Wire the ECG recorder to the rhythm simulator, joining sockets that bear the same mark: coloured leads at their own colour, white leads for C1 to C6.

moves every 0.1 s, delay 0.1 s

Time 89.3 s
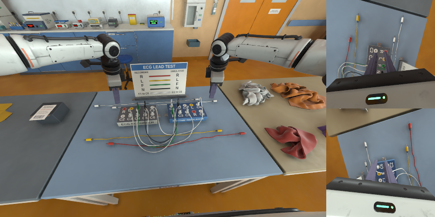C544 R572592370526596513480519404024e596520299 L439592357474596507465484592024e416515291 E496546

R528502500494492485500e489498505 L479502495492507514500
R528502500494492485500 L480503495492507514500
R529501500494492485500 L480502495492507514500
R528502500493492485500 L480501495492507514500
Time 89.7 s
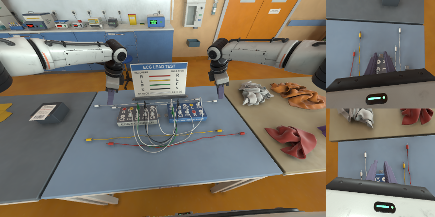C544 R585593370545589508496511401024e592520301 L430593355455589499479490597024e422517294 E496546

R528502500493493485500 L480501495492506514500
R526501500494493486500 L480502495492506514500
R520500501496494490500 L486501497494505510500
R510500500498497495500 L494500499
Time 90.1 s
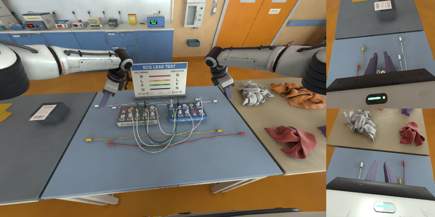C544 R597594370562578506508501400024e589522302 L422594353438578494489499599024e426520295 E496546

L499500500500501501500
L500500500
hold
hold
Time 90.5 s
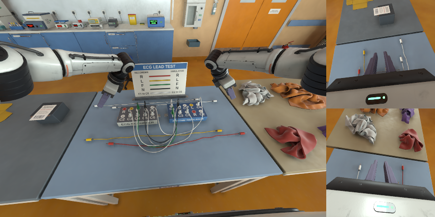C544 R598594370564576506510500400024e589522302 L421594353436577494491500600024e426520295 E496546

B504500500
B516500501
B532500502
B545500502
